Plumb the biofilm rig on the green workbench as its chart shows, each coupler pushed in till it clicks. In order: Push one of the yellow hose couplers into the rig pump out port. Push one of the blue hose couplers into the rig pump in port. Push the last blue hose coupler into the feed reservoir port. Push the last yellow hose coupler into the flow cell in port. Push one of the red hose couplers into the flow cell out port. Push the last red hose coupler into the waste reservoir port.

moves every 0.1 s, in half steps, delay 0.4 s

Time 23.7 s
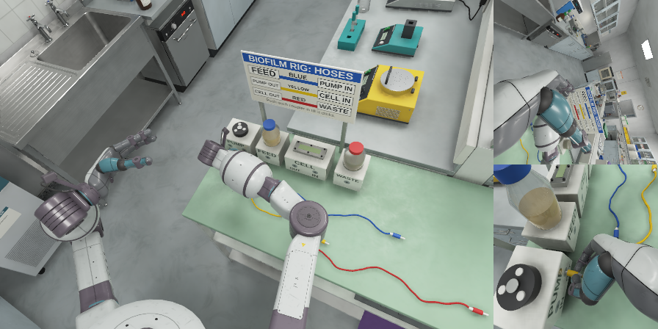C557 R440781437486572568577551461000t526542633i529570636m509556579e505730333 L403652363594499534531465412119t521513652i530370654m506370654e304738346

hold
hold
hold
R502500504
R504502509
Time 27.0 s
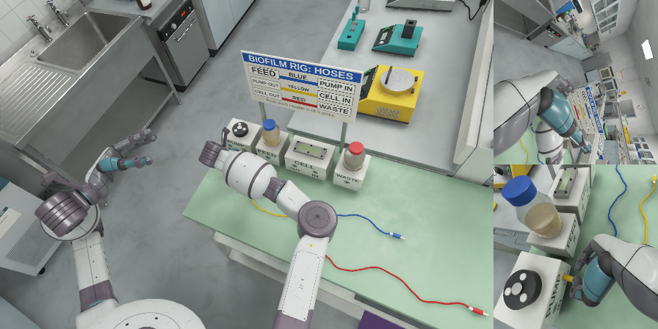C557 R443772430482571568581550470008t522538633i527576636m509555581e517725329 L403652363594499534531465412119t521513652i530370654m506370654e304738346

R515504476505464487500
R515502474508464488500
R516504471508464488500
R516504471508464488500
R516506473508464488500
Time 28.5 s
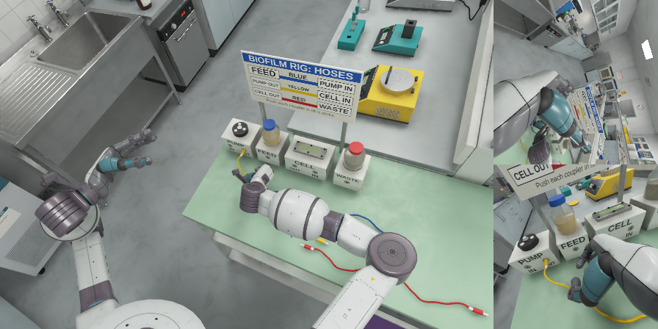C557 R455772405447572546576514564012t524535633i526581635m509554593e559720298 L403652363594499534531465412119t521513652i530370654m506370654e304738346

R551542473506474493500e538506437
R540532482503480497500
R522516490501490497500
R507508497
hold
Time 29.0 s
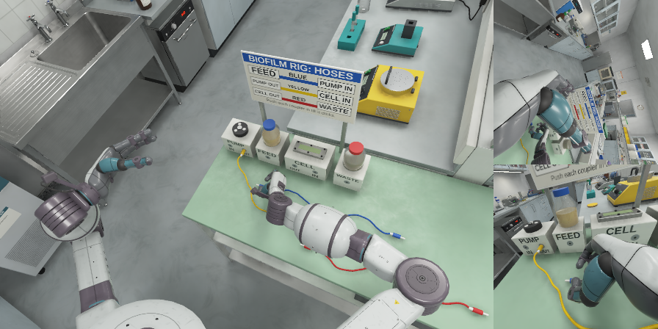C557 R467781395443575534554502584012t524535633i526581635m509554593e572723280 L403652363594499534531465412119t521513652i530370654m506370654e304738346

hold
R486500513500498500500
R471502524
R463510530500498500500
R465516531500496500500
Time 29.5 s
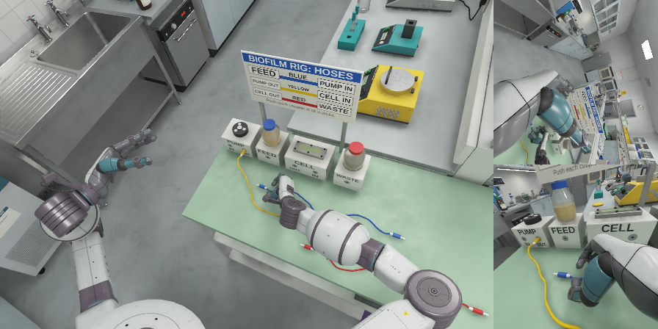C557 R471785394442576531548500588012t524535633i526581635m509554593e574723277 L403652364594499534531465412119t521513652i530370654m506370654e304738346

R479524518
R493530505
R499526498e497514503
R500516500e499502503
R500508500e497500503
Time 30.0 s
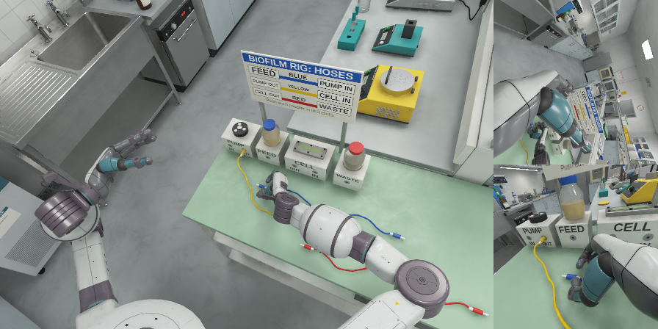C557 R464787400442576529545500589012t524535633i526581635m509554593e568725285 L403652364594499534532465412119t521513652i530370654m506370654e304738346

Re500502500
Rt499500500i500498500
Rt499504500i500495500
hold
Ri500495500
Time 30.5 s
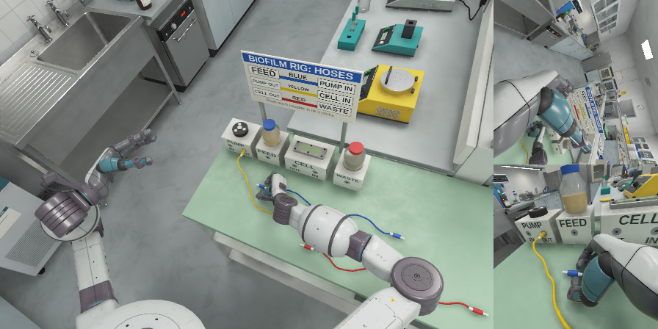C557 R463791400441576529545500589012t525536633i526581635m509554593e568727286 L403652363594499534531465412119t521513652i530370654m506370654e304738346

Ri501495500
Ri501495500
Rt499502500i501495500
Rt499503500i500495500
Rt499504500i500498500
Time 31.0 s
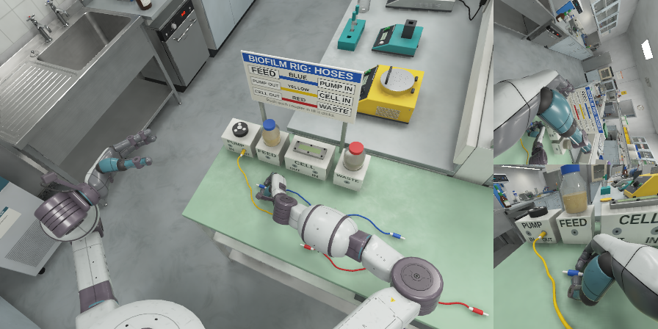C557 R463791400441576529545500589005t525539633i527575635m509554593e568727286 L403652363594499534531465412119t521513652i530370654m506370654e304738346

R501502502t499503499i500497498m500500499
R498490505500504500500t500509496i502492495m500500496
R493474510499510503500t501514493i503486491
R482448514498516505500i502488493m500500496
R472434521497520508500t501510496i502490496m500500496
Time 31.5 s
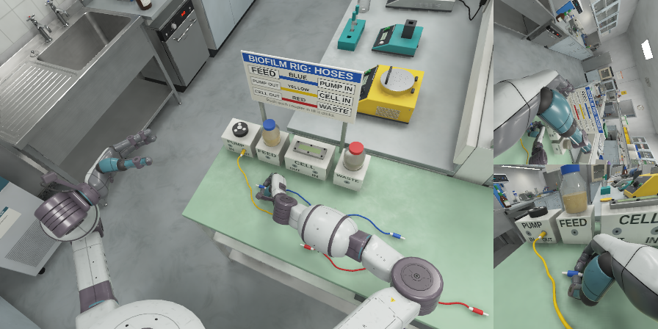C557 R463791400441576529545500589002t525540633i527571636m509554593e568727286 L403652363594499534531465412119t521513652i530370654m506370654e304738346

R463434530497526508500t501508497i502493497m500500496e465478548
R457448532496530511500t501509496i502491496m500500496e457482556
R462466528497532512500t501511495i501490494m500500496
R474482520497534512500t501513494i501488493m500500496
R477490517496536511500t502515493i502487493m500500496
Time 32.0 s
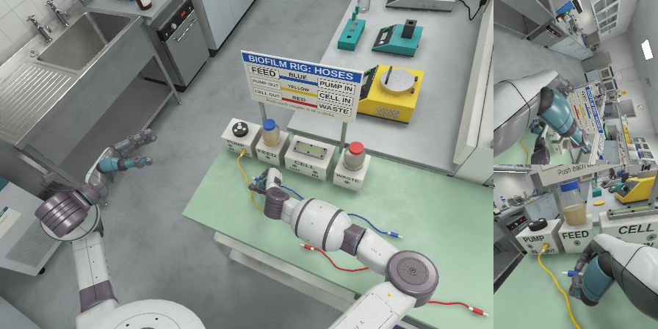C557 R458779405443573537559505581000t524541633i528569635m509554586e563723292 L403652363594499534531465412119t521513652i530370654m506370654e304738346

R475490518494536511500t502516492i503485492
R470494522495536513500m500501498
R467496523497536512500t502517492i503484491m500501498e444504551
R464496527497536512500
R464494527496536511500
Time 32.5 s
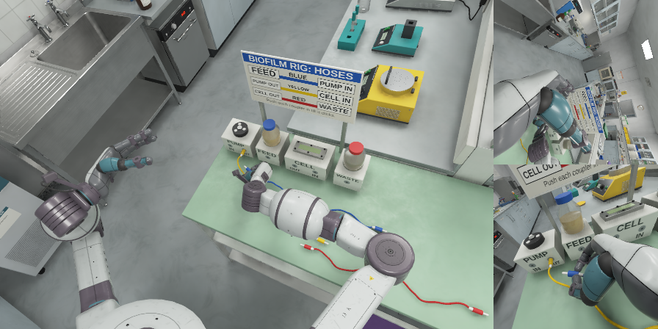C557 R450772411448569551579517558000t524542633i527569635m509554580e552724305 L403652363594499534532465412119t521513652i530370654m506370654e304738347

R464498527494536511500
R464496527495536513500
R464496527495536513500
R464496527497536512500
R467498524497534512500
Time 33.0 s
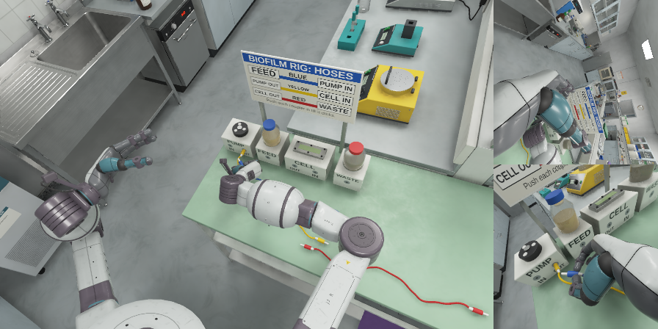C557 R442771418459565564591529529000t524542634i529569636m509555578e536726318 L403652363594499534532465412119t521513652i530370654m506370654e304738346

R470500522496534511500t503517491
R474502520494536511500
R474504520495536513500
R468510527497534512500
R463518534498530510500
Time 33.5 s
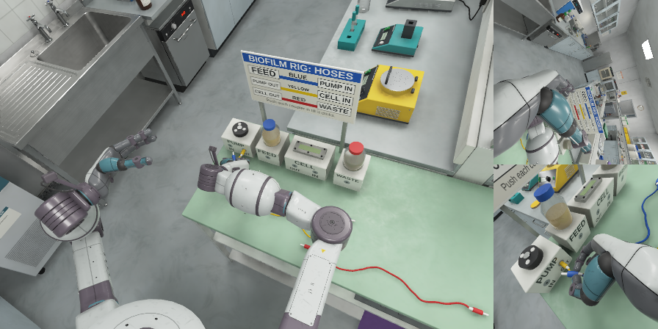C557 R434770425473564572591541497000t524542634i530569636m509555578e517730328 L403652363594499534532465412119t521513652i530370654m506370654e304738346

R458530538497526508500
R459540540497522508500
R467540534499516507500
R479532522500512504500
R491516510t504518491
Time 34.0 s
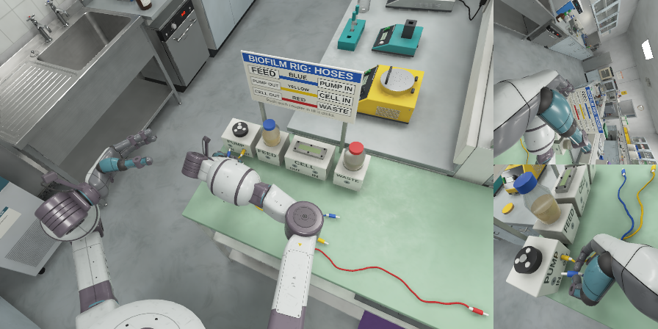C557 R425774433488565575581550470000t524542634i530569636m509555578e497734335 L403652363594499534532465412119t521513652i530370654m506370654e304738346

Rt504516492i501486492
Rt504512494i500489494m500501499
Rt503509496i498492496
Rt500509496i496491495
R500502500500502500500
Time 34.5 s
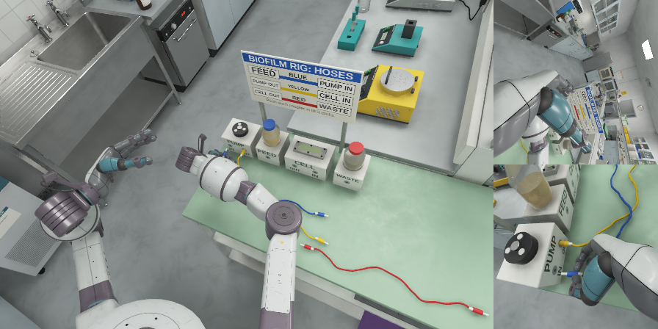C557 R420781439493566575576552462000t525542634i531569636m509555578e486737337 L403652364594499534531465412119t521513652i530370654m506370654e304738346

Rm500500501
R500500500
hold
hold
hold
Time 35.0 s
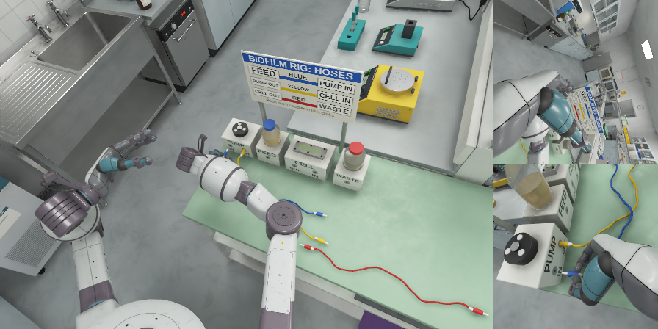C557 R420781439493566575576552461001t524542634i527569636m509556578e486737337 L403652364594499534531465412119t521513652i530370654m506370654e304738346

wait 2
R501500502
R504500505
R506500508
R506500508
R505500507
R505500507
R506500508
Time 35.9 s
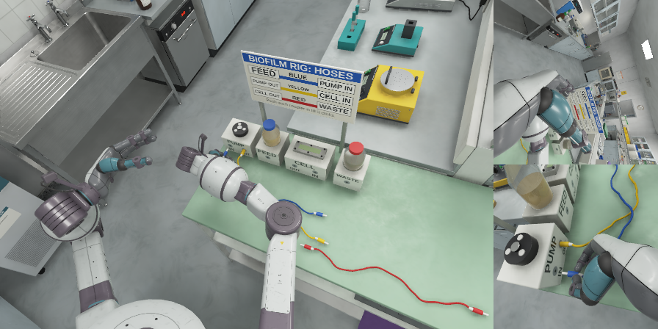C557 R421781439493566575576552461001t524542634i527569636m509556578e486737337 L403652363594499534531465412119t521513652i530370654m506370654e304738346

R506500508
R506500508
R506498508t501510496i502490495
R504498509t501512495i502488494
R504498509498500501500t502513494i503487493e497482503
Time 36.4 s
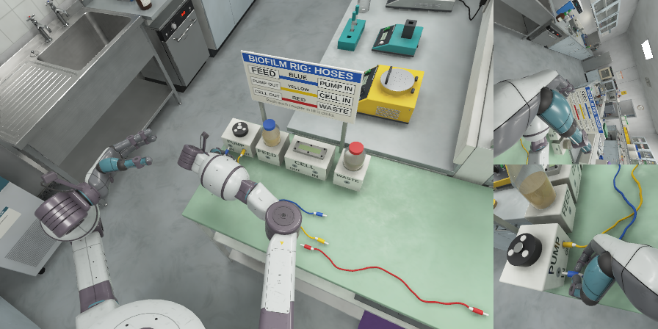C557 R422781442493566575576552461001t524542634i527569636m509556578e485736337 L403652363594499534531465412119t521513652i530370654m506370654e304738346

R504498509496500502500t502515493i503485491e497478503
R506498508t502517492i504483490e499480503
R505498511t502518491i502482489e498484501
R500500500e502506499
R499504494498500501500e504512498
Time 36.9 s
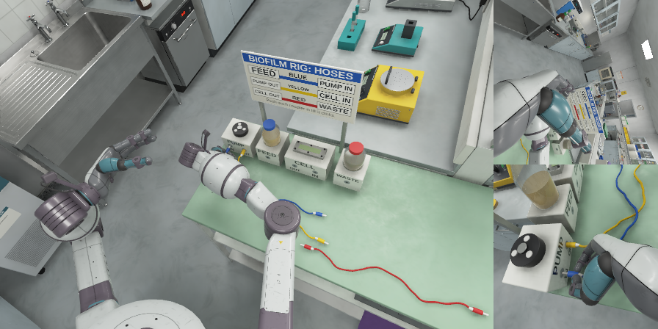C557 R423781444494566575575552460000t524542634i528569637m509556578e484734338 L403652363594499534531465412119t521513652i530370654m506370654e304738347

Ri504481488
hold
hold
hold
R500498500
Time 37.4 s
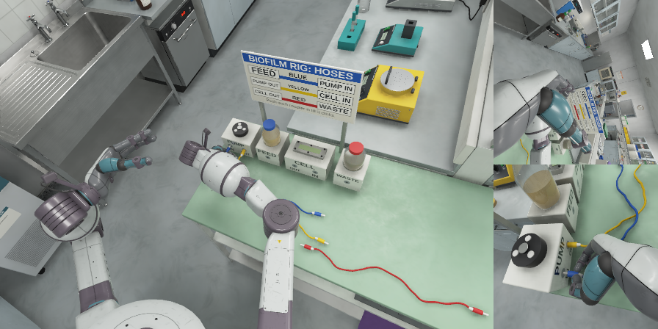C557 R423781444493567574575552459000t524542634i527569637m509556578e484733338 L403652364594499534531465412119t521513652i530370654m506370654e304738347

R501496502498498501500e503486501
R503494501e505478502
R503494503i503482489e504480500
R502496505t502519490i504481488e500486500
R503496507500498500500e502490499
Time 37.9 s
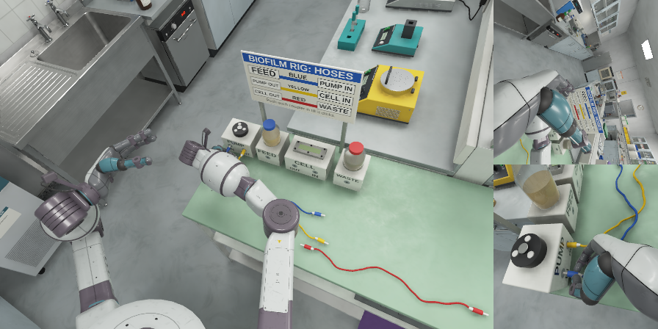C557 R423781444493567574575552459000t524542634i527569637m509556578e484732338 L403652364594499534531465412119t521513652i530370654m506370654e304738347

R506496508
R507498510
R505498511
R504498509
R500500500
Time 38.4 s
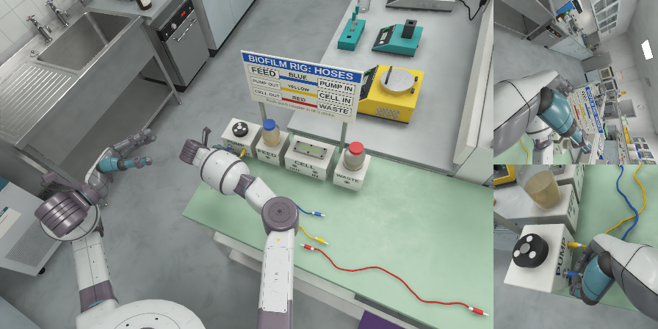C557 R423780444492568573575552460000t524543634i527569637m509556578e484729338 L403652363594499534531465412119t521513652i530370654m506370654e304738347

hold
hold
R502498499
hold
hold
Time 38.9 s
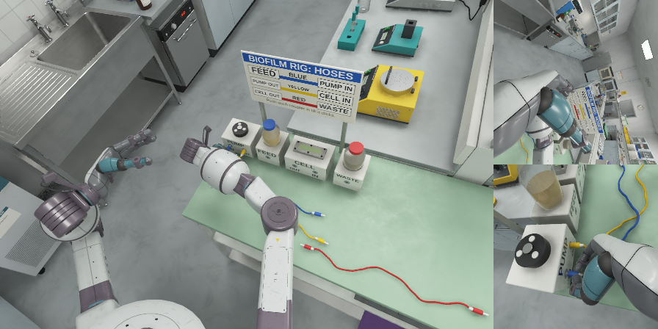C557 R424781445492568573575552459000t524543634i527569637m509556578e484729338 L403652363594499534531465412119t521513652i530370654m506370654e304738347

R502500504
R503502507
R505502511
R506502515
R509502516
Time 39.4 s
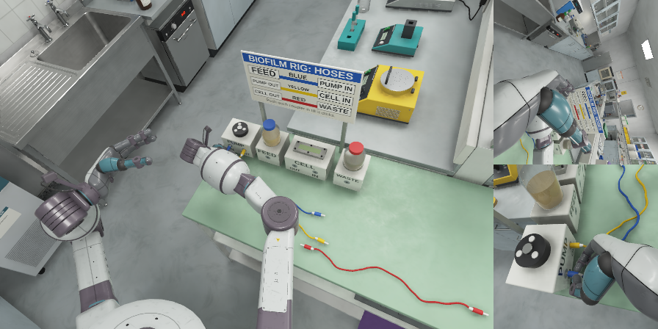C557 R424780445492568573575552460000t524543634i527569637m509556578e484729338 L403652364594499534531465412119t521513652i530370654m506370654e304738347

R510502517
R510502517
R510502517
R509502516
R510502517
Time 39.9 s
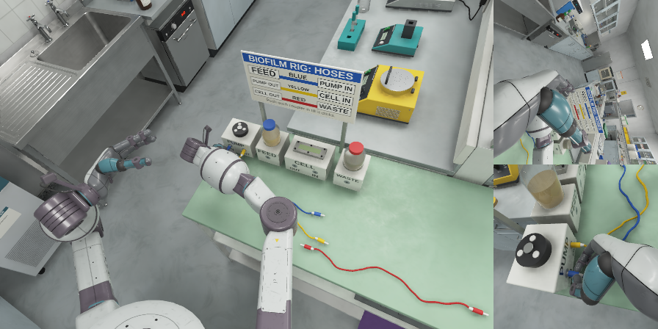C557 R424781446492568573575552459000t523543634i527570637m509556578e483729338 L403651363594499534531465412119t521513652i530370654m506370654e304738347

hold
hold
R506504515
R505504511
hold
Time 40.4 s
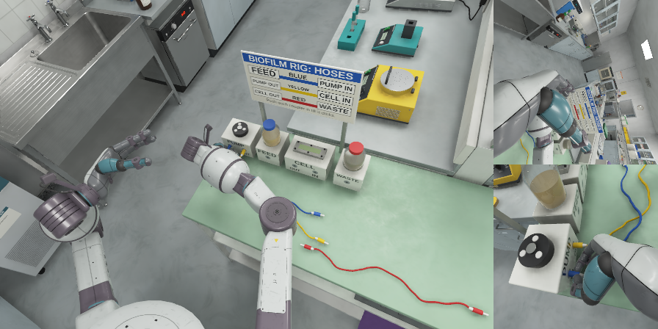C557 R425780447492568573575552460000t522543633i527570637m509556578e483729338 L403651363594499534531465412119t521513652i530370654m506370654e304738347

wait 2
R502504505t504516492i504483489m500499501
R500504500t503507496i502494494m500499506
R499504498t502496501i499507498m500499508
R501500497t502492501i499512498m500497511
R504490489t501491502i498513499m500499509
R507478477t500494500i498512500
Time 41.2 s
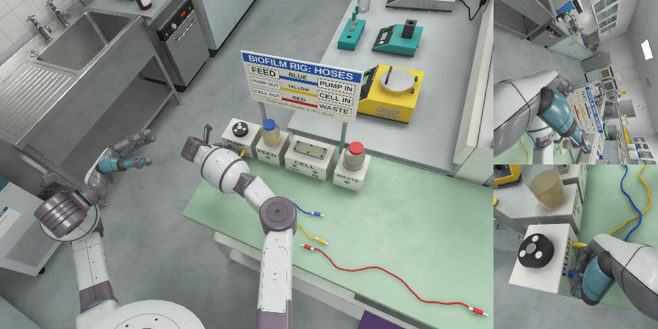C557 R425780447492568573575552460000t522543633i527570637m509555580e483729338 L403652363594499534531465412119t521513652i530370654m506370654e304738347

R510460458502494499500t500498499i499509500
R514444437502490495500t500500499i498509501
R531434421501488493500
R545440419501484493500i499503501m500500501
R561460429501482493500i500496500
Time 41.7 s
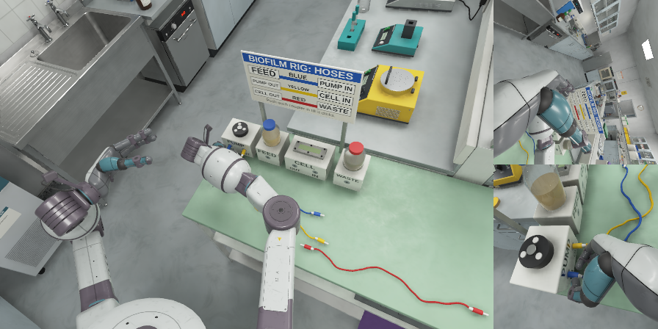C557 R424777444489567573577553463011t524535634i526578634m509554592e489727338 L403652365594499534531464412119t521513652i530370654m506370654e304738347

R572472435502480490500
R579474437502480490500
R581472431501480493500i500498500
R583472430501480493500
R583472430503482492500
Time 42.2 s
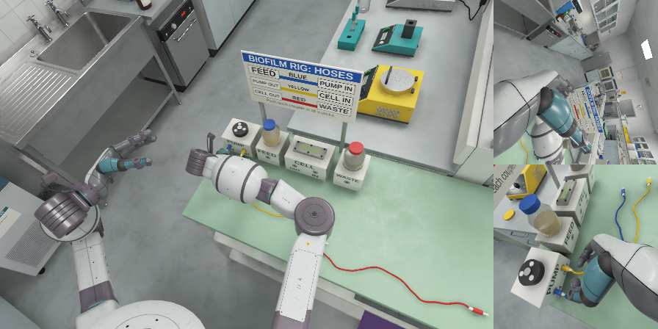C557 R438764425483565574585548477013t524535633i526583635m509554593e515720330 L403652364594499534531465412119t521513652i530370654m506370654e304738347

R584474432501482493500
R582474433501480493500
R582472433503480492500
R582472433503482492500
R584474432501482493500e587484396
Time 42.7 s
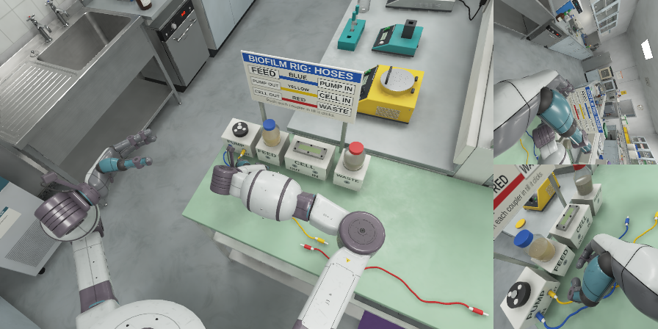C557 R460756407475564573591542494012t524535633i526581635m509554593e543715313 L403652363594499534531465412119t521513652i530370654m506370654e304738347

R582474433501480493500
R582472433503480492500
R582474433504482494500
R583474435504482494500
R583472435503482492500e555500366
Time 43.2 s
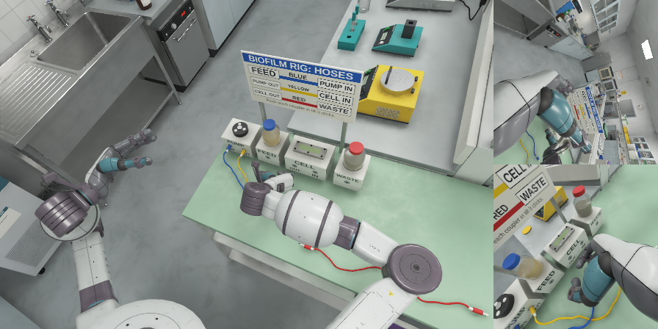C557 R482749389467564569593535512012t524535633i526581635m509554593e567712286 L403652363594499534531465412119t521513652i530370654m506370654e304738346

R582472433503480492500e545498360
R580472434504480494500
R581474436503478492500
R581474436503476492500
R581472436503478492500
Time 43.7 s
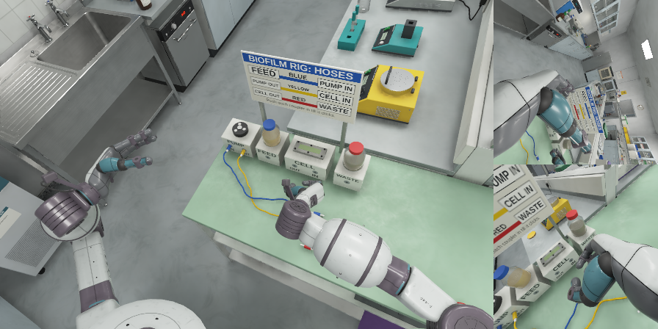C557 R503741371460564565592527529012t524535633i526581635m509554593e584712251 L403652364594499534531465412119t521513652i530370654m506370654e304738346

R581472436504482494500
R574474441504482494500
R566478447504482494500
R555482456504484494500
R543486468503488497500
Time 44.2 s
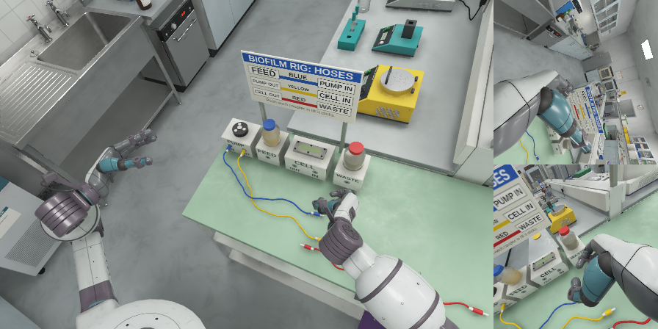C557 R525734353452565559586520548012t524535633i526581635m509554593e588717213 L403652363594499534531465412119t521513652i530370654m506370654e304738346

R523492483501494497500
hold
hold
hold
hold
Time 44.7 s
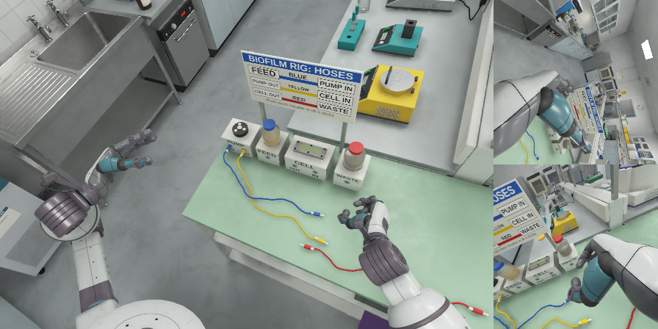C557 R538730343449566555580514558012t524535633i526581635m509554593e585720193 L403652363594499534531465412119t521513652i530370654m506370654e304738346

Li499500500m500508500
Li496500500m500532494
Li493500499m501562471
Li493500499m502564445
Lm502541451
hold
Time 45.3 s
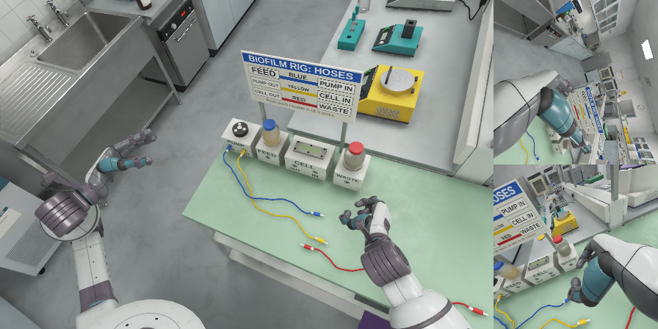C557 R538730343449566555580514558012t524535633i526581635m509554593e585720193 L403652363594499534531465412119t521514652i529370654m506374654e304738346

Lm501503491
Lm501501493
hold
hold
hold
